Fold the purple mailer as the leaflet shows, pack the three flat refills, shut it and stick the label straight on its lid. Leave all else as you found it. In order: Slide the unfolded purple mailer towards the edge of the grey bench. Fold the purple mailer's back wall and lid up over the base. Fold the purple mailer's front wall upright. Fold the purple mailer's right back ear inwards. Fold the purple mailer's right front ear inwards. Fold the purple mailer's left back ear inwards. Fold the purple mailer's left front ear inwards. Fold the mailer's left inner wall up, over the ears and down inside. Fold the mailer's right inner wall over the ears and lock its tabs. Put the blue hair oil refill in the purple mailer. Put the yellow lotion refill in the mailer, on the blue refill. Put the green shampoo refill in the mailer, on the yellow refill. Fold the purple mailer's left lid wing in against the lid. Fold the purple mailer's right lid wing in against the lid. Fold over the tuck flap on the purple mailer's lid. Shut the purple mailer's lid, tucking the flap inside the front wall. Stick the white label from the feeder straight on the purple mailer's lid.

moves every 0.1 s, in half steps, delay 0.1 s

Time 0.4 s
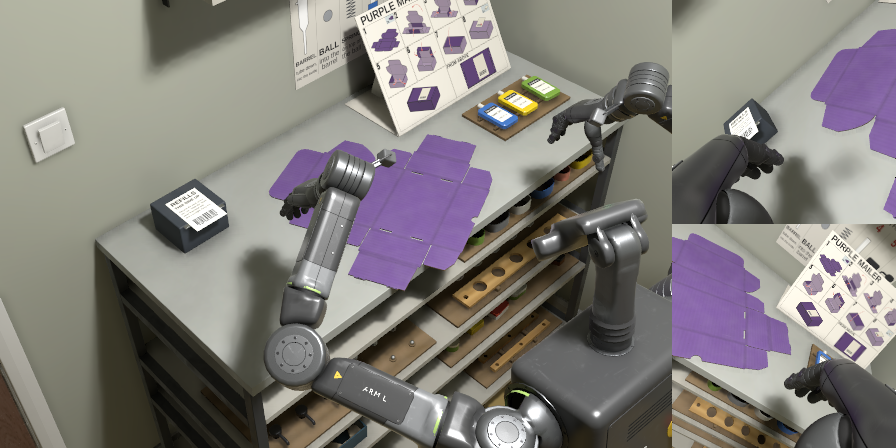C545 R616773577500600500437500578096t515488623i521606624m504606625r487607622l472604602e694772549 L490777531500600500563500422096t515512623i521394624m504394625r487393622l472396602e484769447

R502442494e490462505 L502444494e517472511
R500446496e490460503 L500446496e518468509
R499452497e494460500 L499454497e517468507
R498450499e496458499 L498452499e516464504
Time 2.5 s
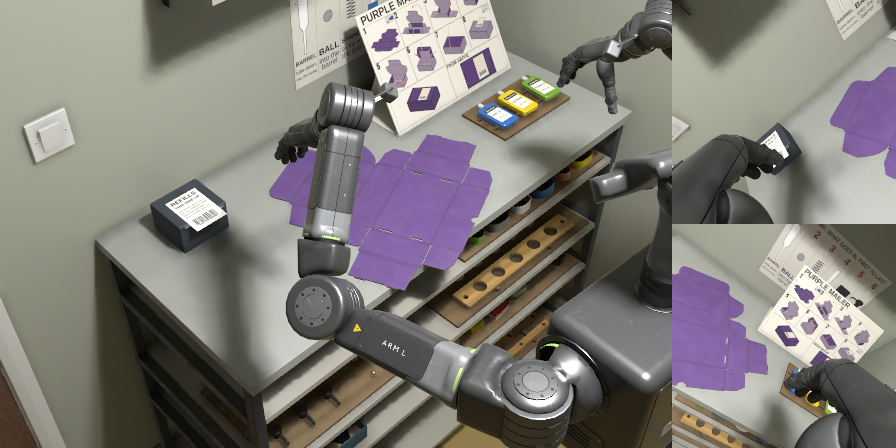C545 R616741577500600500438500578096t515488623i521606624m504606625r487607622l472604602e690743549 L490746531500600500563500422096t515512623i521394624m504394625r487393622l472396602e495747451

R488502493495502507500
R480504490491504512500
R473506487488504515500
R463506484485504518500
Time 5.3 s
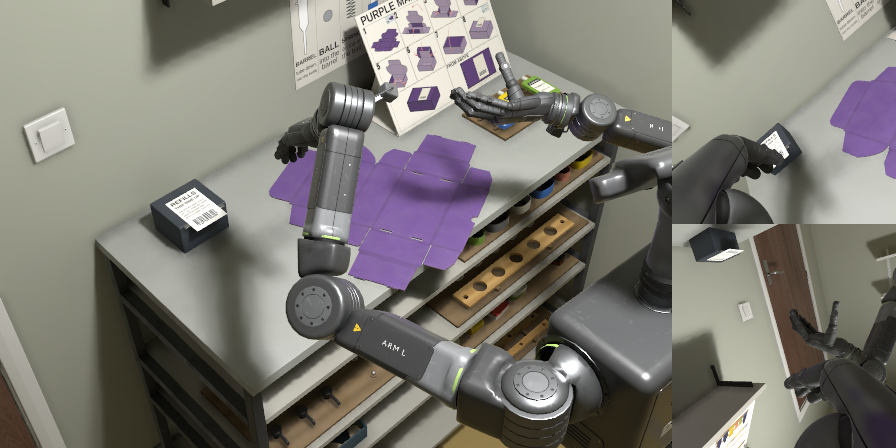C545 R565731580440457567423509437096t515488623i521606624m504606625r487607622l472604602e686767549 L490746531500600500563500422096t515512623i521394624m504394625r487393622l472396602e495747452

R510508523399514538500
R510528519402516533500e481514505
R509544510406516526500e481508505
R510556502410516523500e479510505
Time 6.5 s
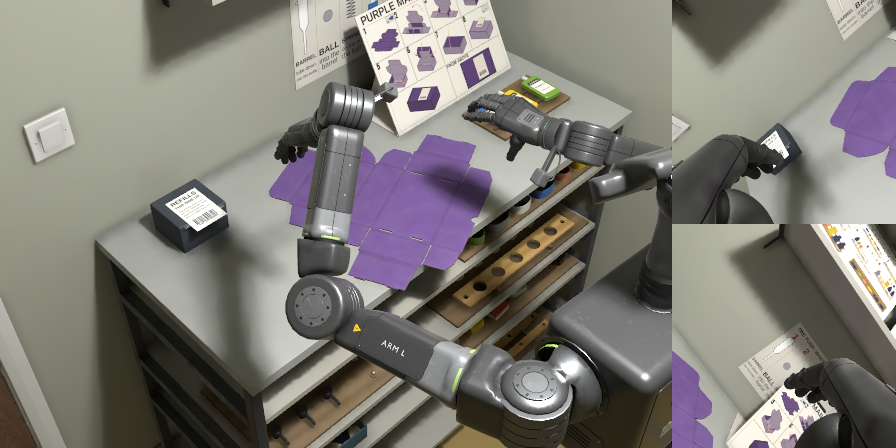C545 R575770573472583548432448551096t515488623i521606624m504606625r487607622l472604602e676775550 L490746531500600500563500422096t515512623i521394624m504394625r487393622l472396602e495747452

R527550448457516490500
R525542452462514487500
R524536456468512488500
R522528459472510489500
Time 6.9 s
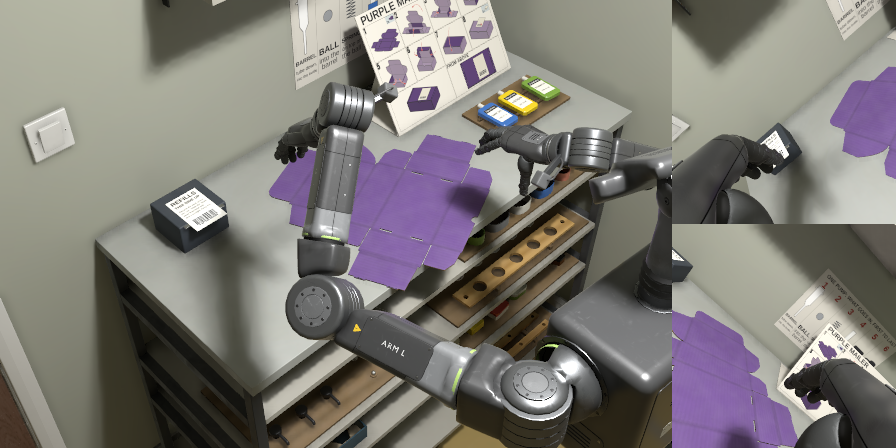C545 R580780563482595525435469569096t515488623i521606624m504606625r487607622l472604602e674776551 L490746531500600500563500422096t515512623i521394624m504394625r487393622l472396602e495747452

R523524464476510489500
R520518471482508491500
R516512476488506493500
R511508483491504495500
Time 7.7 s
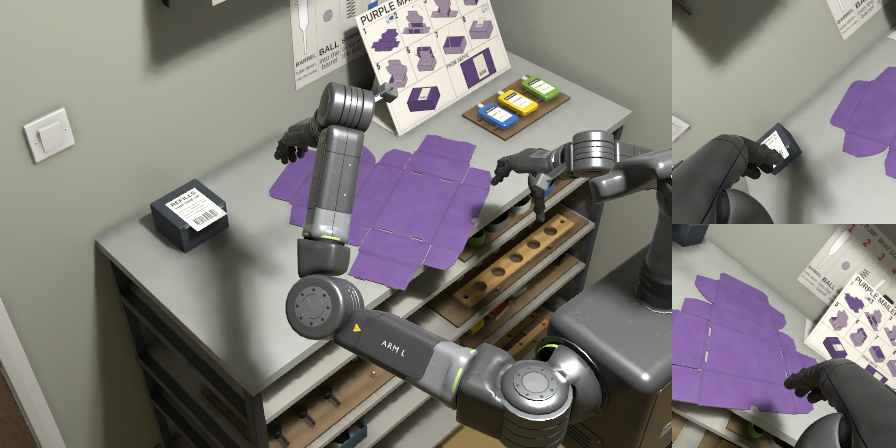C545 R585785555491599511438486577096t515488623i521606624m504606625r487607622l472604602e673777551 L490746531500600500563500422096t515512623i521394624m504394625r487393622l472396602e495747452

hold
hold
hold
R500496496
R500496494
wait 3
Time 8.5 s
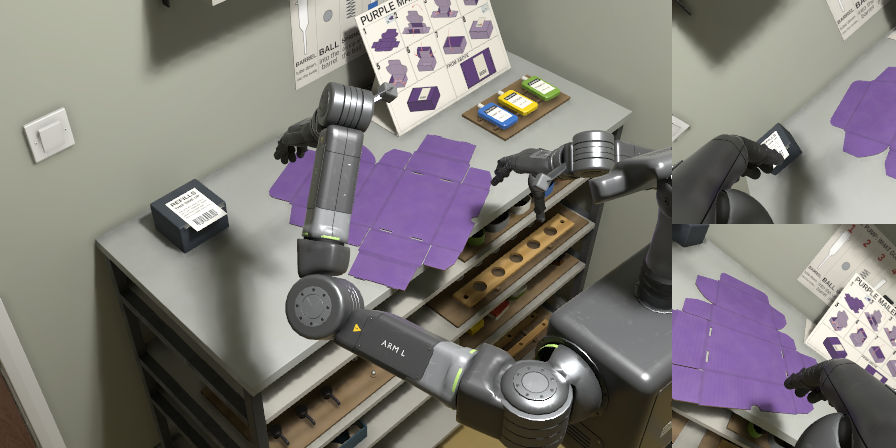C545 R585785555491599511438486577096t515488623i521606624m504606625r487607622l472604602e672777551 L490746531500600500563500422096t515512623i521394624m504394625r487393622l472396602e495747452

B501498500
B503490502
B507478504
B511466507
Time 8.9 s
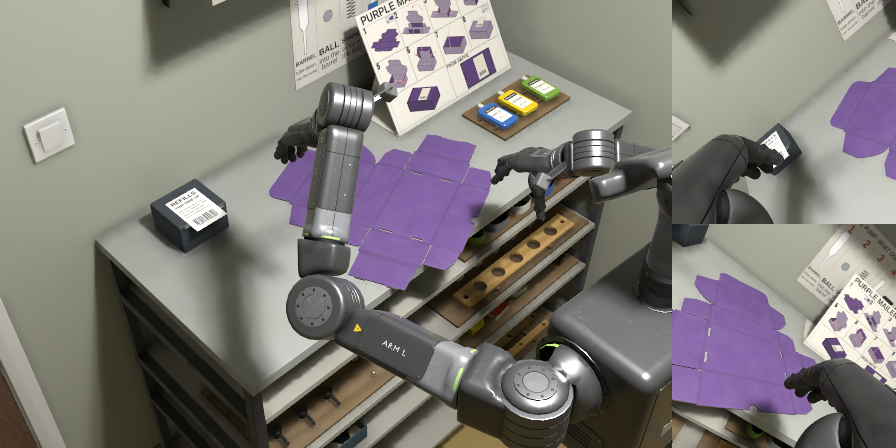C545 R586785557491599512437486577096t515488623i521606624m504606625r487607622l472604602e674777555 L491746533500600501563500422096t515512623i521394624m504394625r487393622l472396602e497747455

B515457508
B517450510
R503500503 B518446510
B519444511
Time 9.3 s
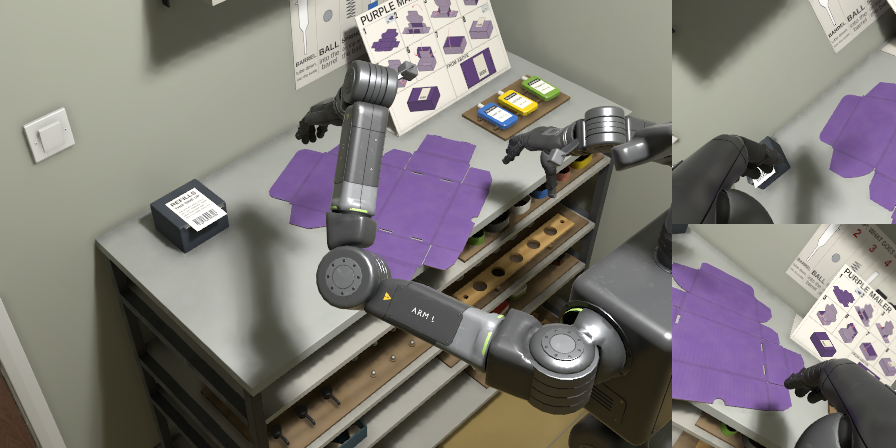C545 R596785577491599511435486575096t515488623i521606624m504606625r487607622l472604602e683777576 L502746550500600500565500424096t515512623i521394624m504394625r487393622l472396602e509747471

B519446511
B517450510
B514456508
B512465506
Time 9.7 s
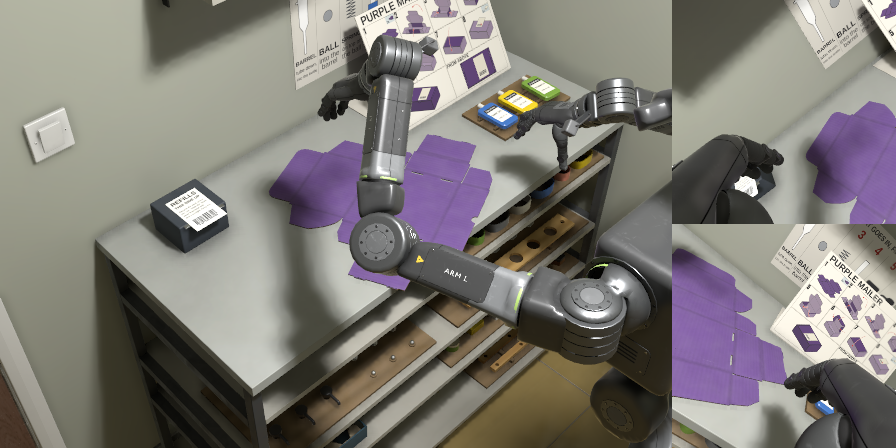C545 R604785596490599510433486573096t515488623i521606624m504606625r487607622l472604602e691777598 L511746567500600500567500426096t515512623i521394624m504394625r487393622l472396602e520747487

B508477505
B504489502
hold
hold
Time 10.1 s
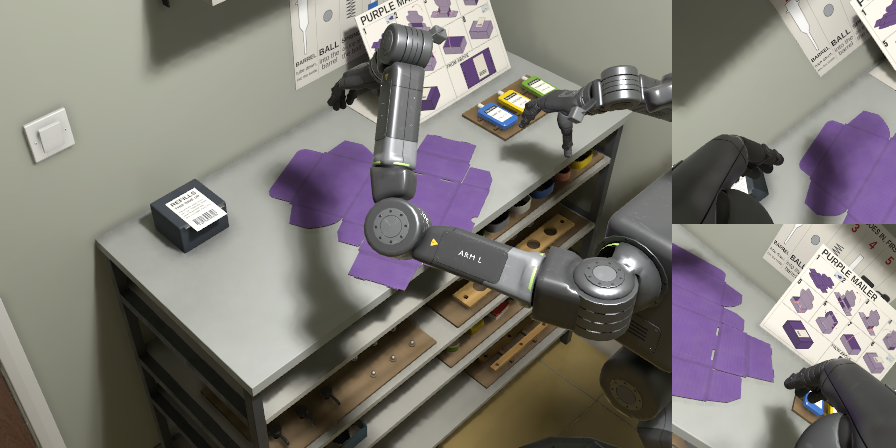C545 R606785601490599510432486572096t515488623i521606624m504606625r487607622l472604602e692777604 L513746571500600500568500427096t515512623i521394624m504394625r487393622l472396602e523747491

hold
hold
hold
hold
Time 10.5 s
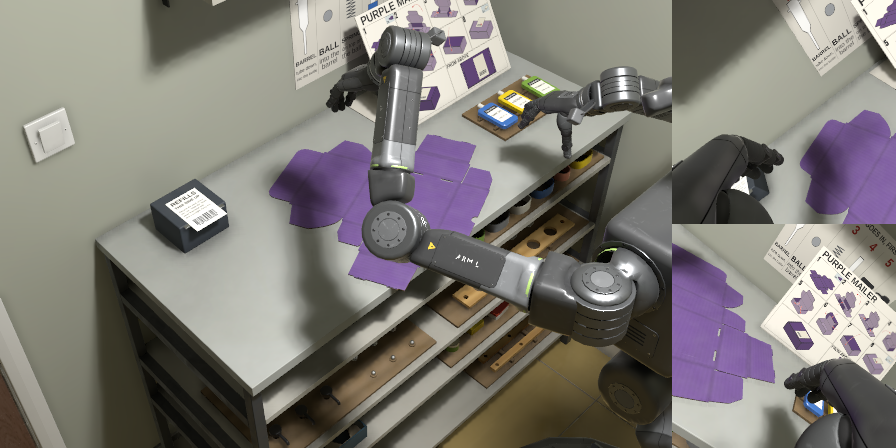C545 R606785601490599510433486573096t515488623i521606624m504606625r487607622l472604602e693777604 L513746571500600500568500427096t515512623i521394624m504394625r487393622l472396602e523747492

hold
hold
hold
hold
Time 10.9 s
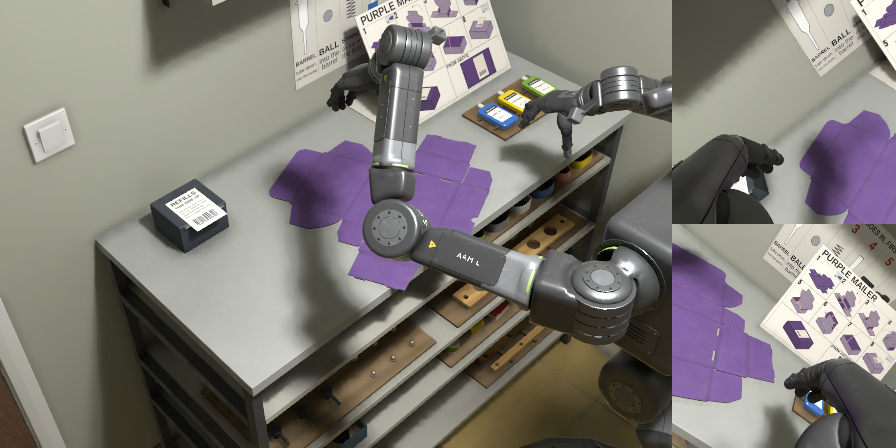C545 R606785601490599510433486572096t515488623i521606624m504606625r487607622l472604602e693777604 L513746571500600500568500427096t515512623i521394624m504394625r487393622l472396602e523747492

hold
E512508
E536523
E560538
E568543
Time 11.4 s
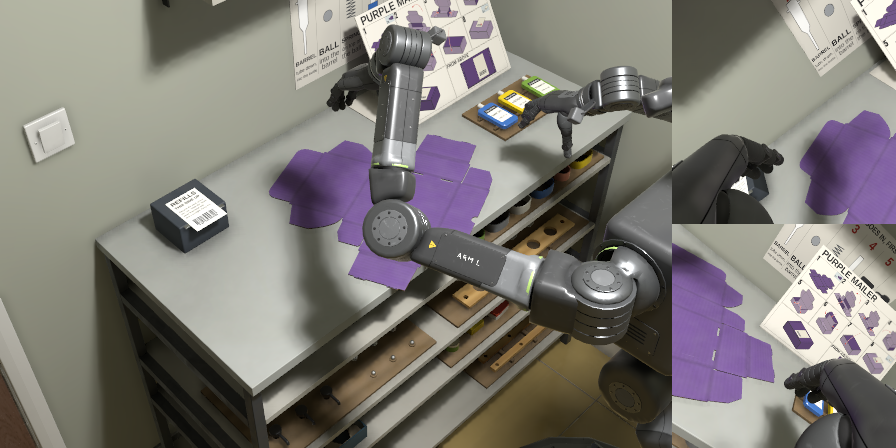C545 R606785601490599510433486572096t515488623i521606624m504606625r487607622l472604602e693777604 L513746571500600500568500427096t515512623i521394624m504394625r487393622l472396602e523747492

E553534
hold
hold
hold
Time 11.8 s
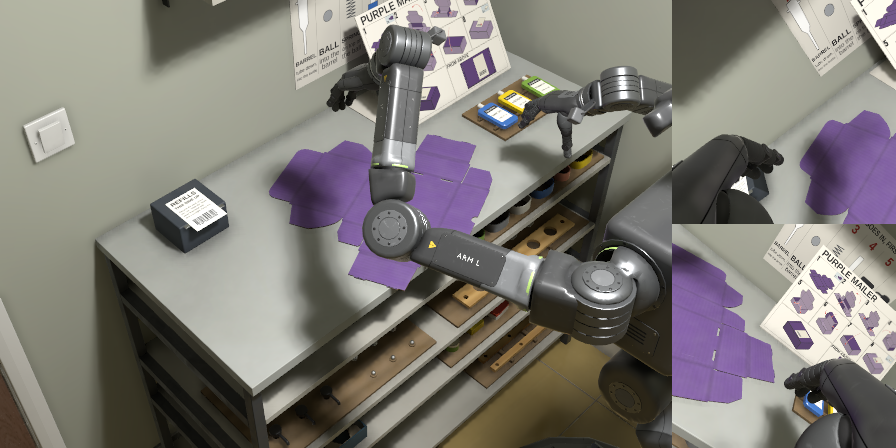C545 R606785601490599510433486572096t515488623i521606624m504606625r487607622l472604602e693777604 L513746571500600500568500427096t515512623i521394624m504394625r487393622l472396602e523747492

hold
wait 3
Lt500502500i500497499m500499500
Lt500508496i500490495m500494497r500497499l500499499
Lt500516491i500483489m500487492r500492495l499494496
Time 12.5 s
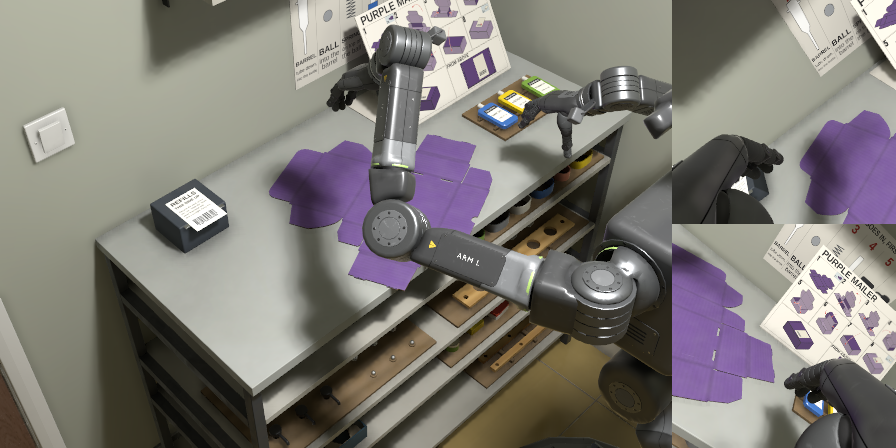C545 R606785601490599510433486572096t515488623i521606624m504606625r487607622l472604602e693777604 L513746571500600500568500427096t515515622i521391623m504392625r487392621l472396602e523747492

Lt501519487i500480485m500480486r500482488l498487490
Lt502516488i500485488m500486489r500481486l498484486
Lt499509492i500492492m500491492l498486486
Lm500495495r500493494l499491490
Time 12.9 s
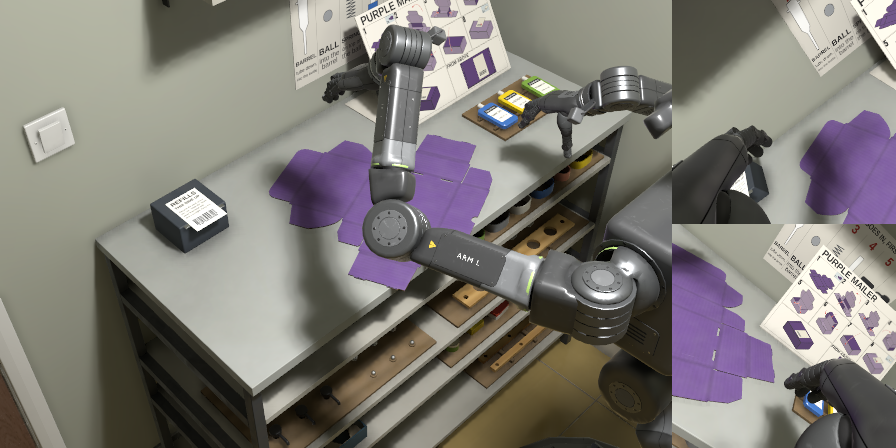C545 R606785601490599510433486572096t515488623i521606624m504606625r487607622l472604602e693777604 L513746571500600500568500427096t515536607i521371608m504372610r487371607l470380589e523747492

Lt497501498
Lt500500499m500498499
Rt500498500i500503499m500501500 Ll499497496
Rt500492496i500510495m500506497r500503499l500501499
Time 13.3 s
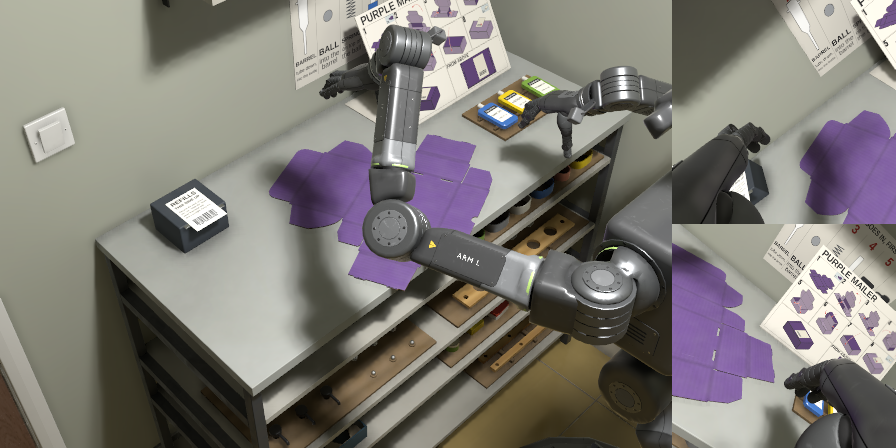C545 R606785601490599510433486572096t515486622i521608624m504607625r487607622l472604602e693777604 L513746571500600500568500427096t515536606i521371607m504370608r487369605l470377586e523747492

Rt500484491i500516490m500510493r500508495l499506496
Rt503481487i500519486m500518487r500518488l498513490
Rt500484488m500518487r500519486l498516486
Rt500491492i500509492l498514486
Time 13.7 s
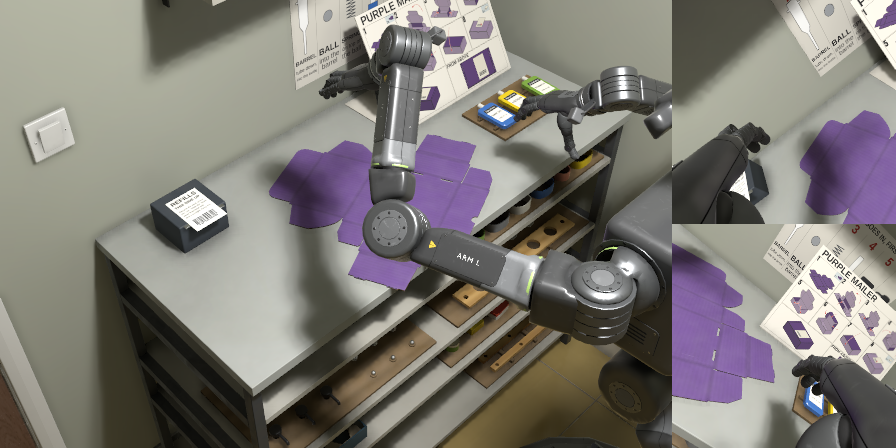C545 R606785601490599510433486572096t517467610i521626611m504625613r487624611l471615594e693777604 L513746571500600500568500427096t515536606i521371607m504370608r487369605l470377586e523747492

Rt497496496i500504496m500506495r500507494l499509490
hold
Rt500501500i500499500m500499500r500500499 Lt500499501i500501501m500501501r500501501l500499499
R480510519499492499500i500499501m500499501 L509526484500494500500
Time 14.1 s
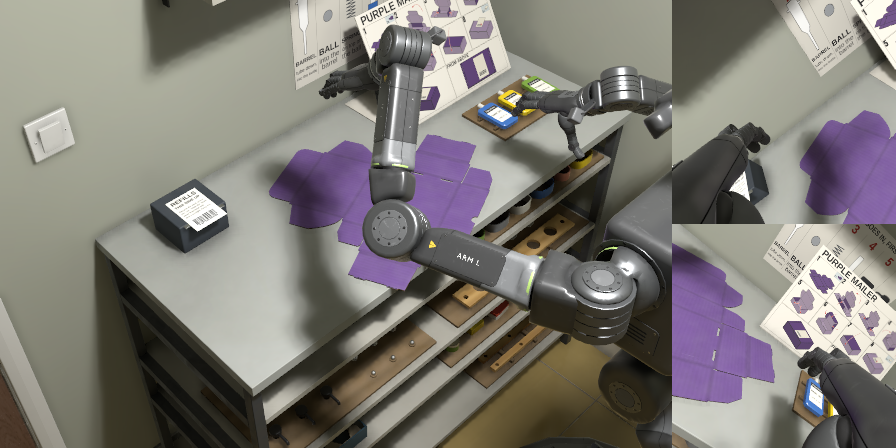C545 R606785601490599510433486572096t514464606i521629607m504630608r487630605l470623586e693777604 L513746571500600500568500427096t515536606i521371607m504370609r487369605l470377585e523747492

R449526546497482494500r500499501l500501499 L521564465500486500500m500501501r500501501e482540461
R429540565495476493500t500501501r500499502 L528592452500482500500t500499501r500501501e475550442
R422542569495476493500t500499500m500499501r500500501l500499501 L529598448500480500500t500501500m500501501l500501501e476542437
R423542571495474493500t500500501i500499501r500498502l500499501 L532600448499480499500t500500501r500502501e481540438
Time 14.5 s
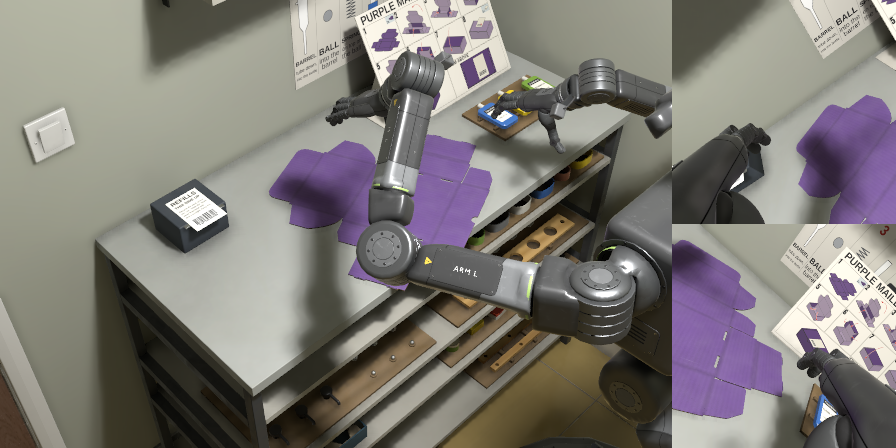C545 R592793615494600505421492561096t515465607i521628608m504629610r487629606l470622587e688779604 L518765562499600500577501436096t515535607i521371608m504371610r487371606l470377585e519756482

R423540571497474494500t500504503i500496502m500498501r500497502l501498502 L532598448499480499500t500496503i500502502m500502501r500502502l501502502e484530441
R423540571497474494500t500503503i500496503m500497503r500497502 L533598449499480499500t500497503m500502502r500502502e490536449
R423544571497476494500t500503502i500498501m500498501r500498502 L533598449499480499500t500497502i500501501m500502501r500502502l501501502e497546459
R423546565497478497500t500499499i500502499r500500501l500501499 L532598451499480499500t500501499l500499499e503552465
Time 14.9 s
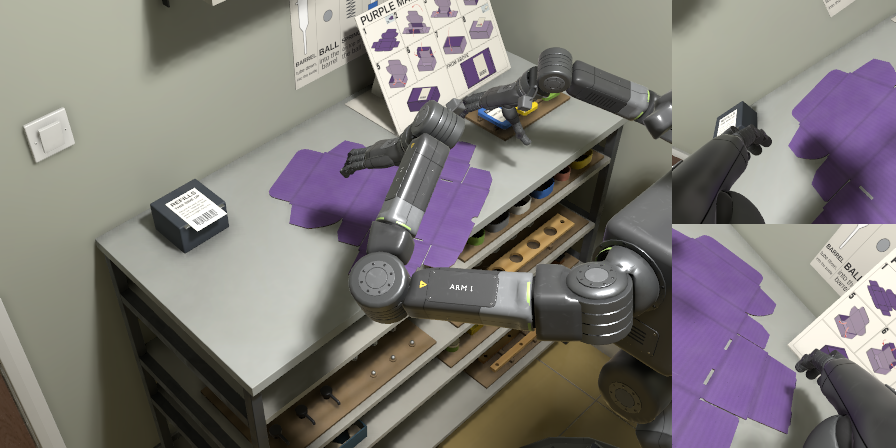C545 R579801627498600501412498548096t515468610i521625611m504626612r487626609l471621588e674780604 L524783554499600500584501446096t515532610i521373610m504373611r488373608l470378587e517764472

R420554560497482497500t500502501i500501499m500499500r500499501l500500501 L529598451500478500500t501500500i500501501r500502501l500501502
R421562544499488499500t500506504i500497502m500498501 L521600460500480500500t500496503i500503502m500502501
R420570530501492499500t500512507i500493504m500496502 L507606469500482500500t500498502i500503502m500502502
R443552515t500497498i500501499m500501500 L484602491499488499500t500497502m500501500
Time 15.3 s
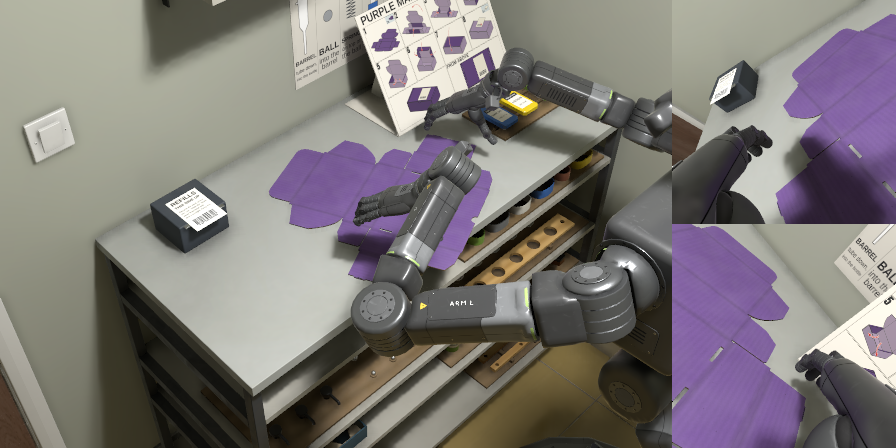C545 R561815638501600499408501538096t515475615i521621613m504623613r488625610l471619590e657780601 L528806545500600500592500460096t515530612i521376611m504375613r488375609l471380590e519775465

R473524505t500496498i500503499m500501500 L460590517t500502499i500499500m500499500l500499499
Rt500501501i500500501m500500501 L460560523t499500500i500499500m500499500e504514498
Rt500510506i500495503m500497501 Lt500496502i500503501m500502501
Rt500498499i500501500m500501500 L497502503501500501500t500501500i500501501m501500500
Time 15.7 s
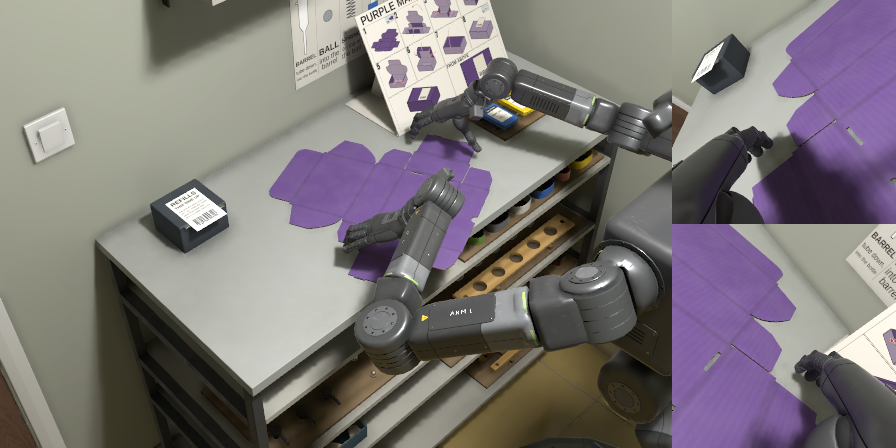C545 R559817638501600500408501538096t515477616i521621613m504623613r488625610l471619590e653780600 L522817548500600499592500461096t515528613i521377612m504376613r488375609l471379589e520779464

Ri500502499m500501500 Lt500498501i500502501m500501500
Ri500502499 Lt500496503i500503502
R500498497 Lt500494503m500502501
Lt500496502m500501501
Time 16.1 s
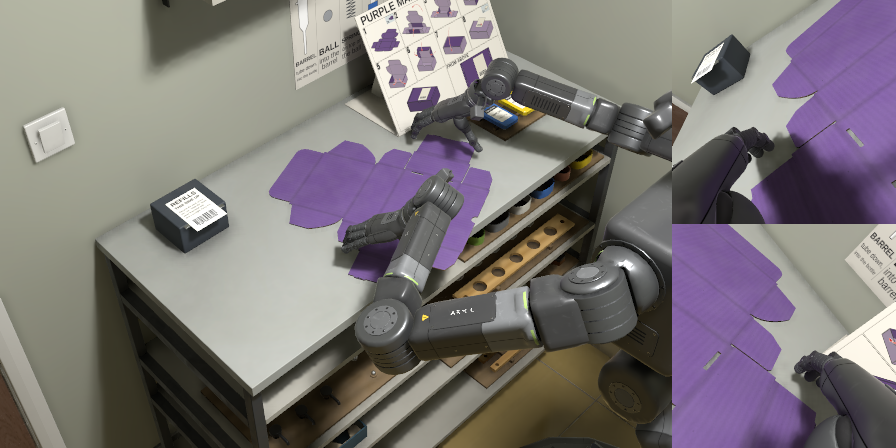C545 R559817638500600500408500538096t515469612i521624612m504625613r488625610l471619590e653780600 L522817548500600500592500461096t515524615i521380614m504377613r488375609l471379589e520779464

L501496499t500506497i500497499m500499501
L503494500
hold
Li500499499
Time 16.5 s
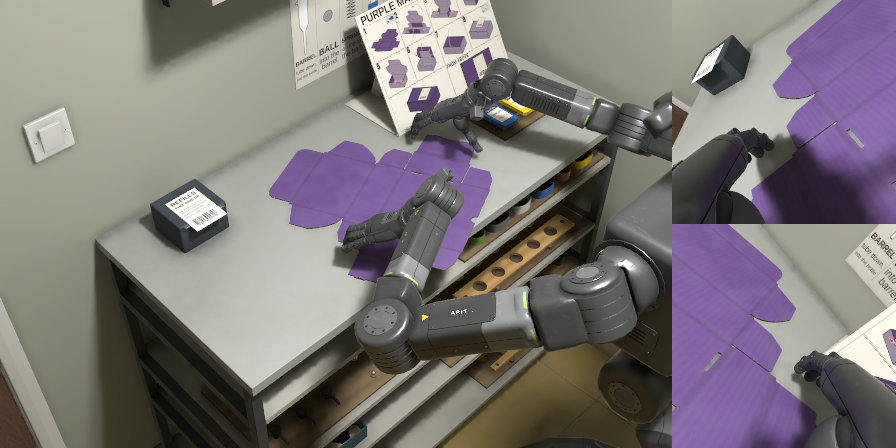C545 R559817638500600500408500538096t515469612i521624612m504625613r488625610l471619590e653780600 L522817549500600500592500461096t515531612i521376613m504375614r488375609l471379589e520779464

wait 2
R501498499 L500498497
R501500499 L501502496
R501512499 L501512496
R501522499 L501522499
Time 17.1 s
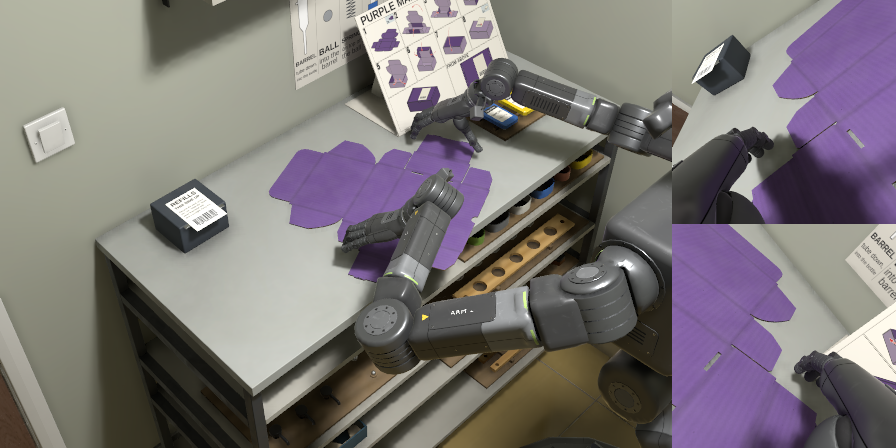C545 R559818638500600500408500538096t515469612i521624612m504625613r488625610l471620590e653781600 L522818548500600500592500461096t515531612i521376612m504375614r488375609l471379589e520779463

R501530499 L501528499
R501526499 L503528500
R507516495 L507518495
R515504492500502500500 L511506494
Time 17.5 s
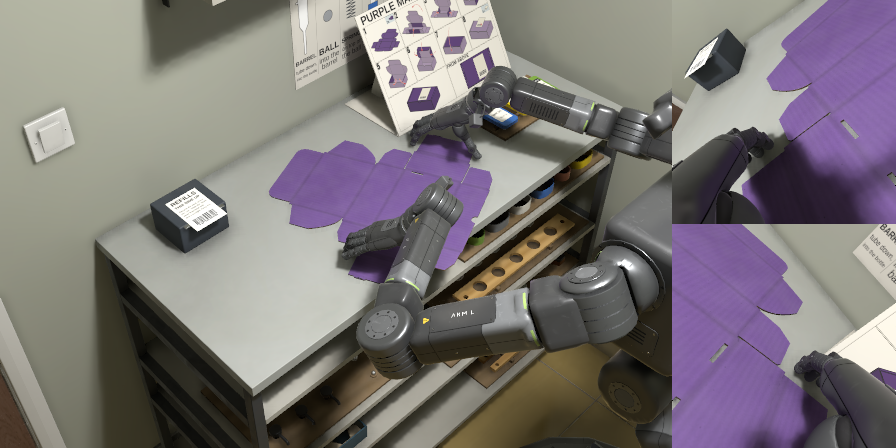C545 R559824638501600500408500538096t515469612i521624612m504625613r488625610l471620590e653783599 L522823548500600500592500461096t515531612i521376612m504375614r488375609l471379589e521782463

R528498482500508500500 L508498491500506500500
R537498472500512503500 L501496490500512500500
R545498463500516500500 L494496486500516500500
R549498458500518500500 L492496485500518500500
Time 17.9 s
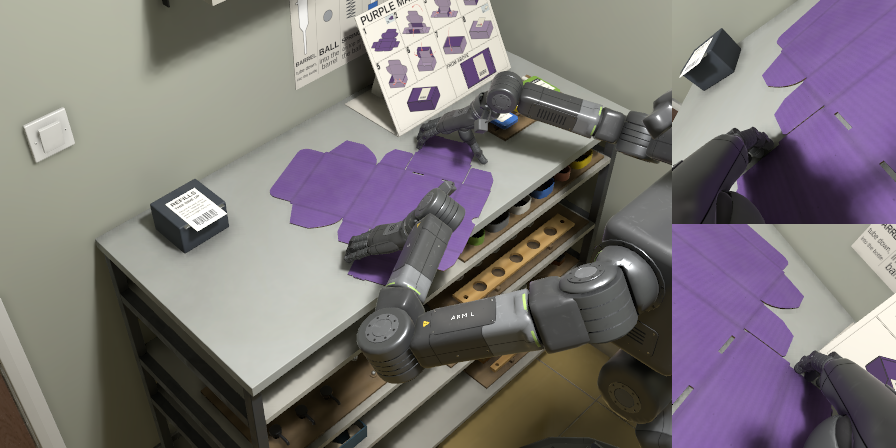C545 R565824634499600500410499544096t515469612i521624612m504625613r488625610l471620590e662787600 L523823547500600500590500456096t515531612i521376612m504375614r488375609l471379589e521781459

R548498454500518500500m500498501 L491498486500520500500
R549500453499520499500 L494498489501520499500
R548498451499520499500e545510498 L494498489501520499500
R548500451499520499500 L494498489501520501500
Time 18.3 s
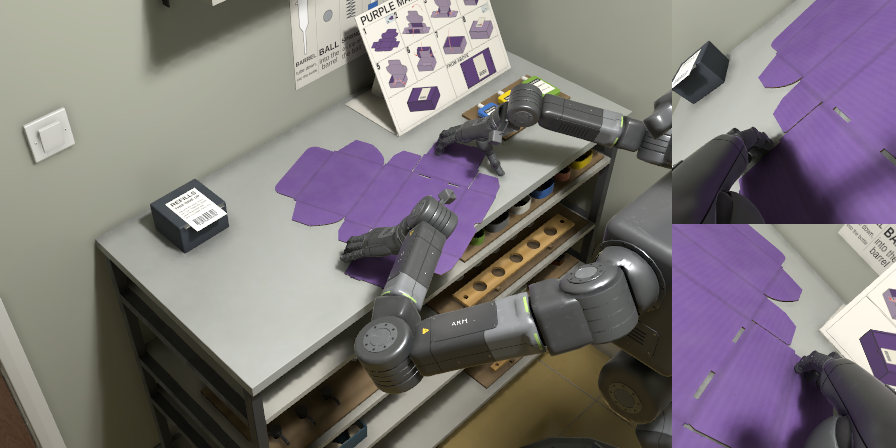C545 R576823624499600501418499557096t515469612i521624612m504625613r488625610l471620590e673790599 L521823544500600500582500443096t515531612i521376612m504375614r488375609l471379589e520779453

R548500451499518499500 L495498490501518501500
R546500450499518499500 L495498490500518500500
R546500450499518499500 L495498493500520500500
R545500449499520499500 L495498493500520500500
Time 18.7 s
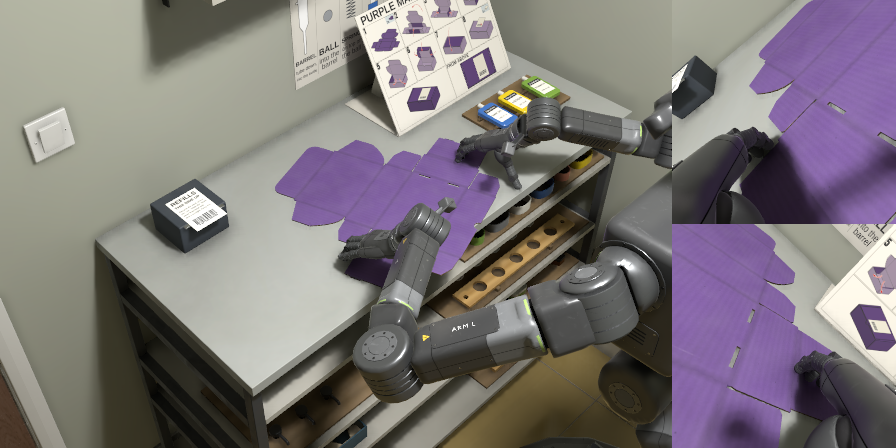C545 R584823615499600501425499566096t515469612i521624612m504625613r488625610l471620590e681793597 L520823543500600500575500434096t515531612i521376612m504375614r488375609l471379589e519778448

R542500452499518499500 L497498494500518500500e497484483
R535496459499514499500m500497501 L498494496500514500500
R520478478499508499500 L500478500500508500500
R505464494m500499500 L497464503500504500500
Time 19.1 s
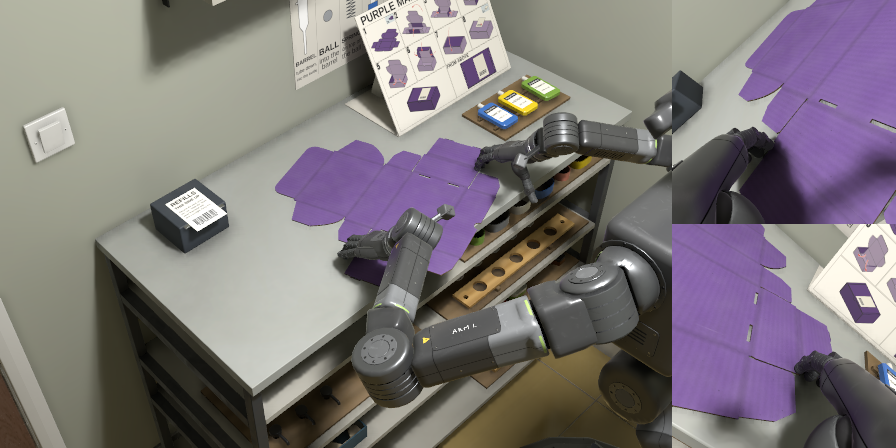C545 R592822606499600500434499575096t515469612i521624612m504623614r488625610l471620590e685794596 L519822542500600500566500425096t515531612i521376612m504375614r488375609l471379589e518775446

R497468503m500501499 L497468503
hold
R500496500m500501500
hold
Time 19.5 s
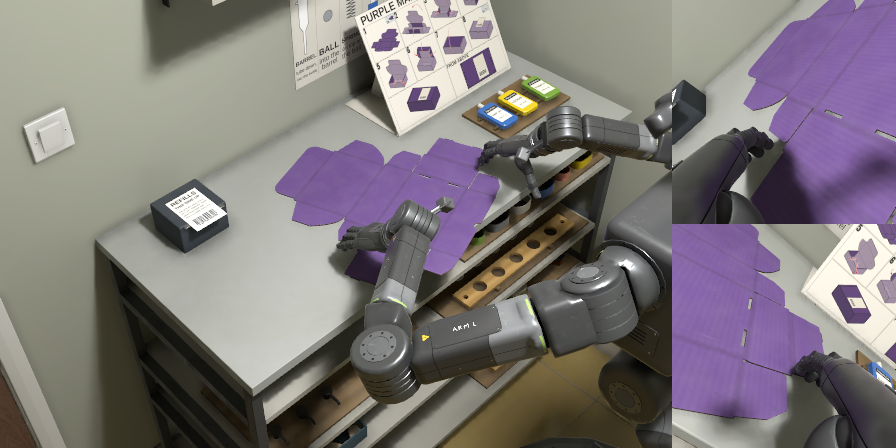C545 R591819606500600500434500575096t515469612i521624612m504624613r488625610l471620590e683793597 L518818542500600500566500425096t515531612i521376612m504375614r488375609l471379589e518773446

hold
hold
L503498500
R503498500
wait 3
R476498526500490500500 L503496506500486500500
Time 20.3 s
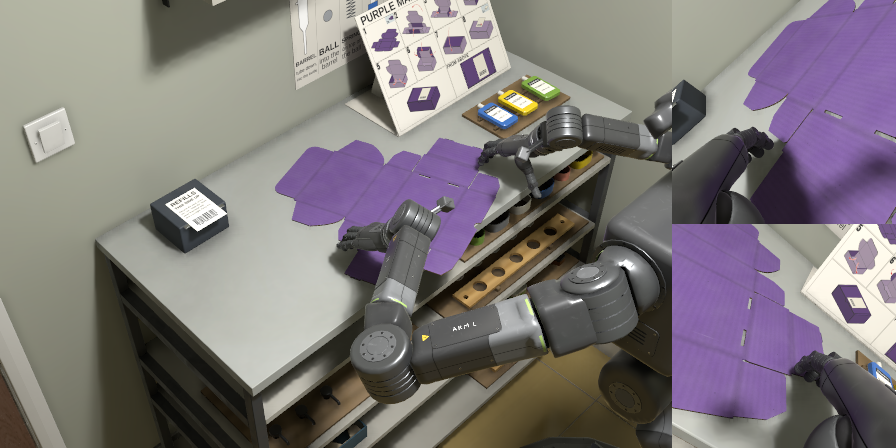C545 R591819607500600500434500575096t515469612i521624612m504624613r488625610l471620590e683793597 L519818543500600500566500425096t515531612i521376612m504375614r488375609l471379589e518774446

R448498553500480500500 L506496511500472500500
R435498568500474500500 L506496517500464500500
R435498568500474500500 L506498517500464500500
R436496566501474501500 L508496515500464500500
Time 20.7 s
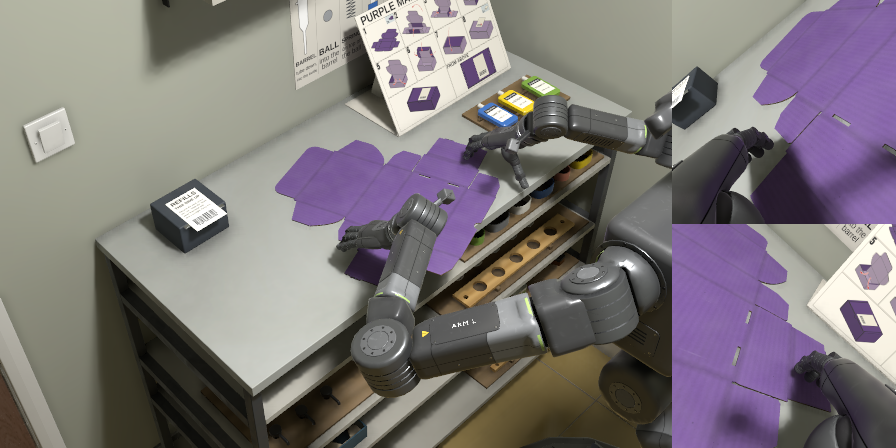C545 R581819617501600499424501565096t515469612i521624612m504624613r487625610l471620590e675790599 L519818545500600500579500438096t515531612i521376612m504375614r488375609l471379589e519776454

R436494563501474501500 L508496512500468500500
R435494565501472501500 L506496508499478501500
R439498560501474501500 L503500503
R460508540501484501500 L501510499
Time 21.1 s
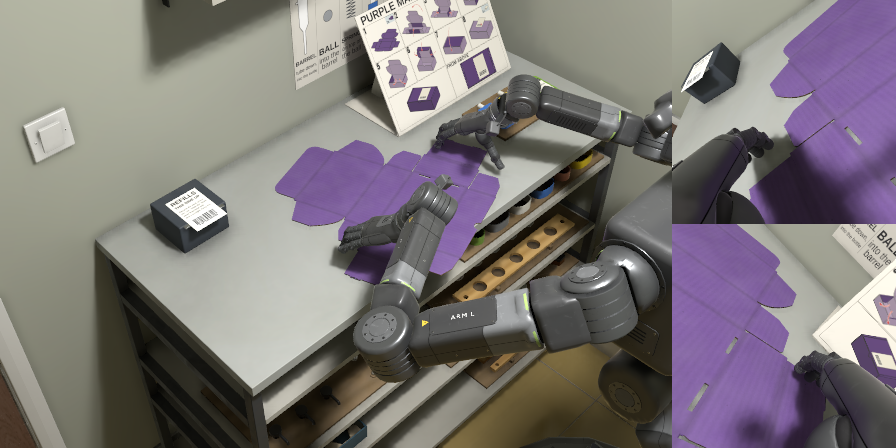C545 R568818630501600499413501550096t515469612i521624612m504624613r487625610l471620590e662785600 L520818548500600500589500455096t515531612i521376612m504375614r488375609l471379589e520778460

R486520515 L503522497
R500528500 L503530497e501506496
R503528500 L503528500
R501518499501500501500 L500516500
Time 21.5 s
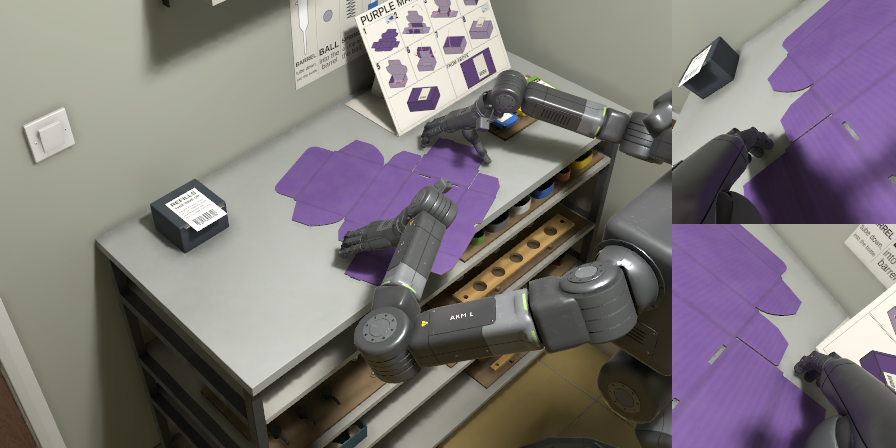C545 R565823634501600500411501546096t515469612i521624612m504624613r487625610l471620590e660787599 L520823547500600499589500455096t515531612i521376612m504375614r488375609l471379589e520780460

L501506499
hold
Lm500501500
hold
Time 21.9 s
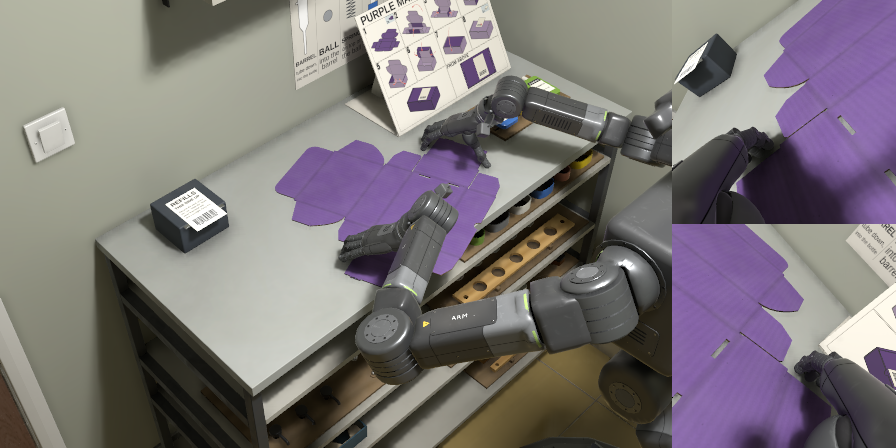C545 R564824634499600501411499546096t515469612i521624612m504625613r487625610l471620590e660787599 L520824547500600500589500454096t515531612i521376612m504375613r488375609l471379589e520780460

R506502497 L504500498
R511502494e510496504 L510500495
R521502486499502499500m501499501 L511500491501504499500
R530502476499508499500 L505500488501508499500
R541502464499514499500 L500500489500514500500m499503501
